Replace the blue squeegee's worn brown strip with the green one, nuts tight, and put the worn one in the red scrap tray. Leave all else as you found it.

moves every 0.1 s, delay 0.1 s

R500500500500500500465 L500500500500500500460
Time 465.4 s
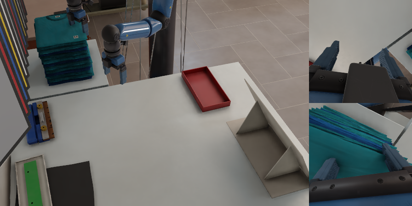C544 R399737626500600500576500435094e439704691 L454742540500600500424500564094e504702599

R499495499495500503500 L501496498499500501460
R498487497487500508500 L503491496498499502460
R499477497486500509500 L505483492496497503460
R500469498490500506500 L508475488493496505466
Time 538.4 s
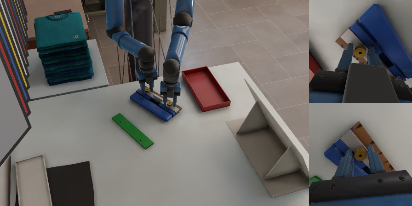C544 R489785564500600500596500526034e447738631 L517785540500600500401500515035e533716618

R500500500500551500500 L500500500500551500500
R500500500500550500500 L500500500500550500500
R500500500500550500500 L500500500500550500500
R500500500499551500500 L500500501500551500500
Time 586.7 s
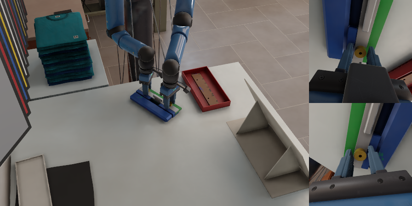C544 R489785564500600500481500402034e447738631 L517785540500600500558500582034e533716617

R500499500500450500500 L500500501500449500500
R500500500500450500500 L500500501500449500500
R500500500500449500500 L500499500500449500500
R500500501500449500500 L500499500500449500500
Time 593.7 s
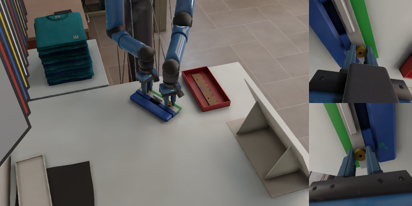C544 R489785564500600500427500431033e446738631 L517785540500600500594500533023e533716617

hold
hold
R500500500500496500500 L500500500500497500500
R500499500500478500500 L500500500500478500500
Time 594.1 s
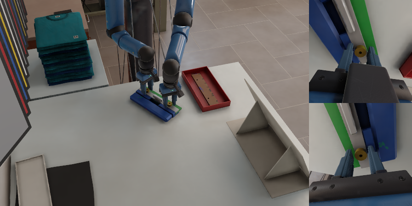C544 R489785564500600500427500431034e446738631 L517785540500600500594500533034e533716617

R500499500500459500500 L500500500500459500500
R500500500500451500500 L500500501500451500500
R500500500500450500500 L500500500500449500500
R500500500500449500500 L500500500500449500500
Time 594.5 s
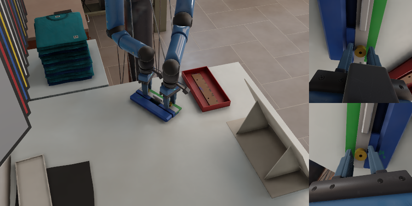C544 R489785564500600500472500404034e447738631 L517785540500600500565500576034e533716617

R500500500500449500500 L500500500500449500500
R500500500500449500500 L500500501500449500500
R500499501500449500500 L500500500500450500500
R500499501500449500500 L500499500500450500500
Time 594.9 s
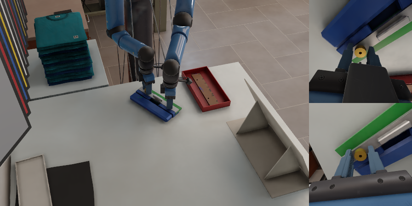C544 R489785564500600500548500412034e447738631 L517785540500600500492500600034e533716617

R500500500500450500500 L500499500500449500500
R500500500500450500500 L500500500500449500500
R500500500500449500500 L500500500500449500500
R500500500500449500500 L500500500500449500500
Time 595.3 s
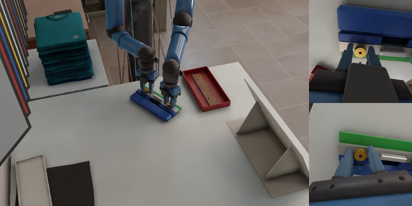C544 R489785564500600500596500471034e447738631 L517785540500600500424500565034e533716617

R500500500500449500500 L500500501500449500500
R500499500500449500500 L500499500500450500500
R500499500500449500500 L500499500500450500500
R500500500500449500500 L500500500500449500500
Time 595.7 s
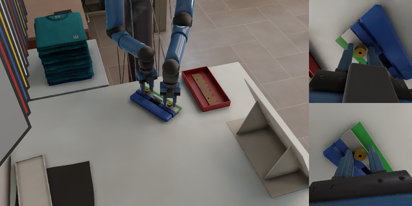C544 R489785564500600500588500548034e447738631 L517785540500600500400500492034e533716617

R500500500500450500500 L500500501500449500500
R500500500500450500500 L500499500500449500500
R500500501500449500500 L500500500500449500500
R500499501500449500500 L500500500500450500500
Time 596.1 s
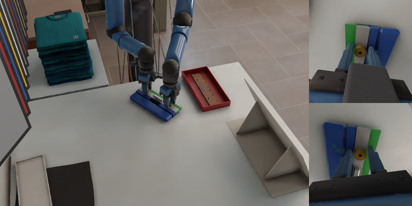C544 R489785564500600500528500596034e447738631 L517785540500600500435500424034e533716617

R499499500500449500500 L500500500500450500500
R500500500500449500500 L500499500499449500500
R500500500500450500500 L500499500499449500500
R500500500500450500500 L500500501500449500500
